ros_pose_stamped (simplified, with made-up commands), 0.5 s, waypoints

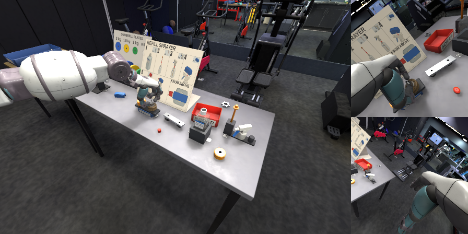R 479 -459 1271, 0 1 -100, 100 -1 0, 119, tips 21 -14 152, 30 130 154, 6 130 155. L 778 292 920, 0 0 -100, -88 48 0, 10, tips 24 -36 133, 26 -80 135, 9 -54 92. Base. Head 15 42. Camera 225 22 1371, 72 19 -67, 26 -97 0
right_pose: {position: {x: 0.4794, y: -0.4588, z: 1.2708}, orientation: {x: -0.710, y: -0.704, z: -0.002, w: 0.002}}
right_gripper: {position: 0.1190}
right_thumb: {thumb_x: 0.0213, thumb_y: -0.0136, thumb_z: 0.1519}
right_index: {index_x: 0.0299, index_y: 0.1296, index_z: 0.1536}
right_middle: {middle_x: 0.0058, middle_y: 0.1303, middle_z: 0.1545}
left_pose: {position: {x: 0.7778, y: 0.2921, z: 0.9196}, orientation: {x: -0.510, y: 0.860, z: -0.001, w: 0.001}}
left_gripper: {position: 0.0100}
left_thumb: {thumb_x: 0.0244, thumb_y: -0.0364, thumb_z: 0.1328}
left_index: {index_x: 0.0262, index_y: -0.0796, index_z: 0.1346}
left_middle: {middle_x: 0.0087, middle_y: -0.0541, middle_z: 0.0917}
base: {forward: 0.0000, left: 0.0000, turn_left: 0.000}
head: {pan: 0.260, tilt: 0.732}

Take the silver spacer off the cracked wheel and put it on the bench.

right_pose: {position: {x: 0.4795, y: -0.4586, z: 1.2711}, orientation: {x: -0.707, y: -0.707, z: 0.000, w: 0.000}}
right_thumb: {thumb_x: 0.0212, thumb_y: -0.0135, thumb_z: 0.1519}
right_index: {index_x: 0.0300, index_y: 0.1295, index_z: 0.1536}
left_pose: {position: {x: 0.7782, y: 0.2920, z: 0.9083}, orientation: {x: -0.510, y: 0.860, z: -0.001, w: 0.001}}
left_gripper: {position: 0.0118}
left_thumb: {thumb_x: 0.0242, thumb_y: -0.0352, thumb_z: 0.1324}
left_index: {index_x: 0.0262, index_y: -0.0816, index_z: 0.1350}
left_middle: {middle_x: 0.0087, middle_y: -0.0544, middle_z: 0.0925}
base: {forward: -0.0001, left: -0.0002, turn_left: 0.000}
head: {pan: 0.261, tilt: 0.732}
